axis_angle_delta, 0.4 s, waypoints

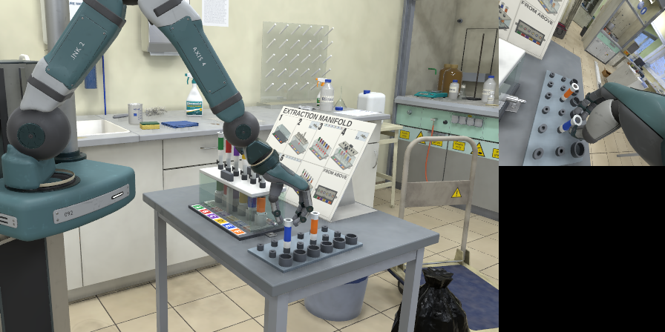R 471 304 91, -2 3 -100, 85 53 0, 20, tips 15 28 124, 24 64 125, 6 63 126. Base. Camera 827 -632 464, -43 87 -25, 89 45 3

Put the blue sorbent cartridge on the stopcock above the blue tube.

position: -0.2 -0.1 -0.8; rotation: 0.05 0.10 0.99 0.6; gripper: 0.7; thumb: 0.0 0.6 0.0; index: 0.0 -0.8 0.0; middle: 0.0 -1.0 -0.1
base: 0.0 0.0 0.0
